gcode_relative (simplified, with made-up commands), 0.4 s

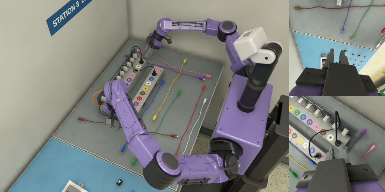R 643 -357 121, 38 37 -85, 72 -69 2, 21. L 519 238 232, 7 11 -99, -100 -2 -7, 21. Base. Camera 149 740 1149, 27 -59 -76, -91 -42 0

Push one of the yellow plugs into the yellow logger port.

T1 G91 G1 X-39.0 Y-17.1 Z34.7 A-12.6 B6.4 C4.4 S20.8
